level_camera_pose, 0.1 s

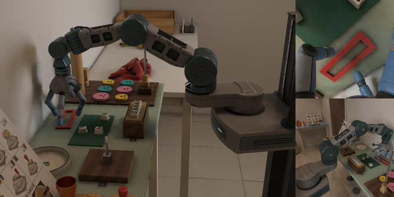R -324 693 1408, 0 100 0, -100 0 2, 66, tips 0 -42 157, 124 0 138, 0 43 157, -124 0 138. Camera 1577, 0 41 91, 100 1 0
R419673602500600500400500502066t500500500i500500500m500500500r500500500

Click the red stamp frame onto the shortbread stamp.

R419676602499600500400499499058t500505500m500496500
